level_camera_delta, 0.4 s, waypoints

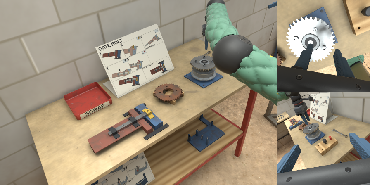R 715 475 1240, -96 27 -7, -5 8 100, 110. L 330 583 1083, 0 100 0, 100 0 -9, 46. Base. Camera 767, -7 62 78, 99 12 0

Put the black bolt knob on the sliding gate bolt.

R501500500500500500500 L615559590501479500500 B500500500
